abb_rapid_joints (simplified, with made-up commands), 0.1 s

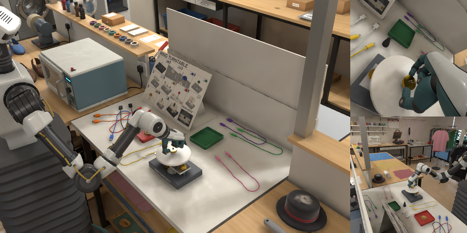R joints 18 29 110 33 -87 1, 504 -337 970, 0 0 -100, 98 17 0, 16, tips 17 25 107, 17 67 108, 6 45 63, -10 43 56, -22 42 51. Torso joints 391. Camera -84 -1423 1955, 41 73 -55, 86 -51 -5
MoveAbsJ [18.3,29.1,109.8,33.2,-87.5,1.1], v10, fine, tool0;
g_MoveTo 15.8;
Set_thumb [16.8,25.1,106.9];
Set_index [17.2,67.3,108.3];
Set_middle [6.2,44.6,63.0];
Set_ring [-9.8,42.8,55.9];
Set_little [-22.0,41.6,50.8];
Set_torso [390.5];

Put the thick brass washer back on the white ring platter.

MoveAbsJ [18.3,29.2,109.8,33.2,-87.6,1.2], v10, fine, tool0;
g_MoveTo 0.5;
Set_thumb [16.8,27.1,105.9];
Set_index [17.2,64.3,107.3];
Set_middle [6.2,44.6,63.4];
Set_ring [-9.9,42.7,55.9];
Set_little [-21.7,41.7,51.2];
